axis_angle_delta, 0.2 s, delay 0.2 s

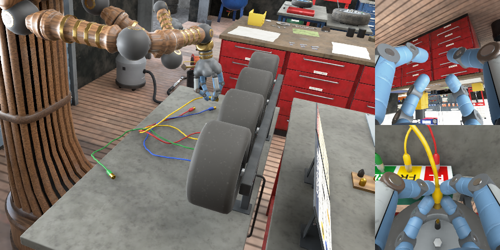R 730 151 213, 25 0 -97, 68 71 17, 19, tips 0 -19 174, 19 0 174, 1 20 175, -20 -1 175. L 334 802 246, 27 57 -77, -92 -9 -39, 47, tips 0 34 179, 33 0 178, 0 -33 179, -33 0 178. Base. Camera 1043 -1259 829, -24 85 -47, 94 33 10

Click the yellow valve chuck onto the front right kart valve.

right position: 2.4 0.5 -0.2; rotation: -0.40 0.73 0.56 0.6; gripper: 0.4; thumb: 0.0 0.9 -0.5; index: -1.3 -0.2 -0.8; middle: -0.5 -1.6 -1.0; ring: 1.7 0.4 -1.1
left position: 0.0 0.0 0.2; rotation: 0.98 -0.08 -0.18 0.1; gripper: 4.7; thumb: 0.0 0.0 0.0; index: 0.0 0.0 0.0; middle: 0.0 -0.1 0.0; ring: 0.0 0.0 0.0
base: 0.0 0.0 0.0
